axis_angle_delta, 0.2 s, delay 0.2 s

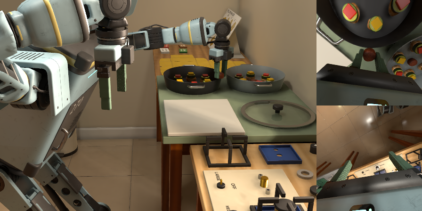R 339 -366 310, 0 0 -100, 0 100 0, 110. L 541 568 88, 0 0 -100, 63 78 0, 34. Base. Camera 606 -1213 629, -18 91 -36, 98 19 0

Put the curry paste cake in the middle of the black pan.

right position: 0.0 0.1 0.0
left position: -4.6 2.6 1.1; rotation: -0.02 0.00 -1.00 16.9; gripper: 3.2
